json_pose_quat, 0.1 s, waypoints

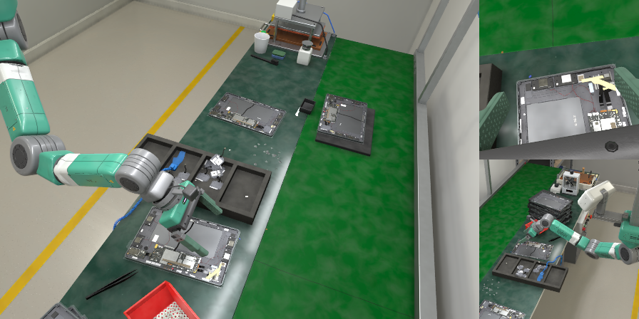R 705 -214 99, 71 7 -70, 11 -99 0, 110. Base. Camera 871 -642 807, -18 68 -71, 94 33 8
{"arm": {"position": [0.705, -0.214, 0.099], "rotation": [0.020, -0.920, -0.049, -0.388], "gripper": 0.110}, "base": [0.000, 0.000, 0.000]}

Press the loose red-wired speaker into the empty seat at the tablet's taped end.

{"done": true}
